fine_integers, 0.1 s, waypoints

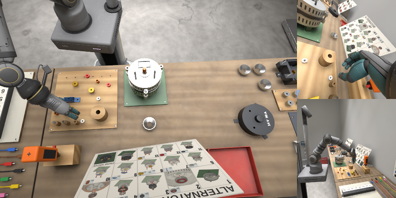R 515 115 115, 0 3 -100, 50 86 2, 20, tips 13 23 104, 20 56 105, 6 55 106. Base. Camera 642 403 674, -35 -2 -94, -10 100 1
51463,11498,11473,-8147,-30234,-366,1956,1270,2331,10430,1979,5583,10504,570,5512,10560,0,0,0

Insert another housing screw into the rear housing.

53831,5475,8235,-9709,-29824,-23,1952,1275,2362,10433,2049,5439,10501,567,5470,10555,14,-29,0
